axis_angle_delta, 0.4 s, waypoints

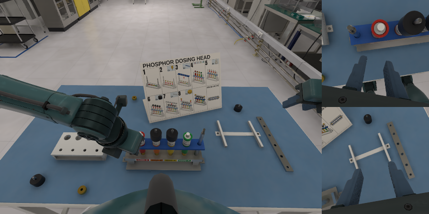R 432 -399 302, 50 -9 -86, -17 -98 0, 44. L 349 91 208, 29 -12 -95, -36 -93 1, 30. Base. Head 0 45. Camera 111 0 611, 71 0 -70, 0 -100 0

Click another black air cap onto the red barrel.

right position: 0.0 0.0 0.0
left position: -0.7 12.4 -4.7; rotation: -0.01 -0.02 1.00 26.6
base: 0.0 0.0 0.0
